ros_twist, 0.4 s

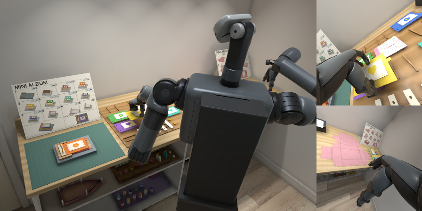R 538 -282 338, 0 0 -100, 100 0 0, 96, tips 17 -13 122, 29 106 123, 6 107 125, -18 107 121. L 388 430 85, -1 -1 -100, -58 -81 1, 30, tips 17 -14 109, 27 -78 109, 6 -44 65, -14 -43 58. Base. Camera -700 115 847, 84 15 -52, 21 -97 7

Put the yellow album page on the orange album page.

right_twist: {linear: {x: 0.000, y: 0.000, z: 0.000}, angular: {x: 0.00, y: 0.00, z: 0.00}}
right_gripper: {position: 0.096}
right_thumb: {thumb_x: 0.000, thumb_y: 0.000, thumb_z: 0.000}
right_index: {index_x: 0.000, index_y: 0.000, index_z: 0.000}
right_middle: {middle_x: 0.000, middle_y: 0.000, middle_z: 0.000}
right_ring: {ring_x: 0.000, ring_y: 0.000, ring_z: 0.000}
left_twist: {linear: {x: -0.172, y: 0.146, z: 0.012}, angular: {x: 0.01, y: 0.00, z: 0.00}}
left_gripper: {position: 0.015}
left_thumb: {thumb_x: 0.000, thumb_y: 0.000, thumb_z: 0.000}
left_index: {index_x: 0.000, index_y: 0.000, index_z: 0.000}
left_middle: {middle_x: 0.000, middle_y: 0.000, middle_z: -0.004}
left_ring: {ring_x: 0.000, ring_y: 0.000, ring_z: -0.004}
cmd_vel: {linear: {x: 0.000, y: 0.000}, angular: {z: 0.000}}
